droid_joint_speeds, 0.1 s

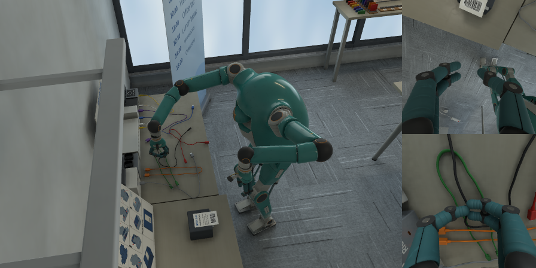R joints 92 41 -76 64 86 -78 -119, 600 -151 776, -2 2 -100, -95 32 2, 0, tips 0 -8 130, 12 4 131, -12 4 131. L joints 84 115 -60 122 -69 82 -60, 361 405 986, 1 -5 -100, 1 -100 5, 30, tips 0 24 145, 12 -23 146, -12 -23 146. Torso joints 431. Base. Camera 884 1300 2312, -26 -68 -69, -92 39 -5

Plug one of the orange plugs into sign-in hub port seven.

[0.00, 0.00, 0.00, 0.02, -0.02, 0.01, -0.01, 1.00, 0.000, 0.000, 0.000, 0.000, 0.000, 0.000, 0.000, 0.000, 0.000, 0.00, 0.00, 0.00, 0.01, 0.00, 0.00, 0.00, 0.76, 0.000, 0.000, 0.000, 0.000, 0.000, 0.000, 0.000, 0.000, 0.000, 0.000, 0.000, 0.000, 0.00]
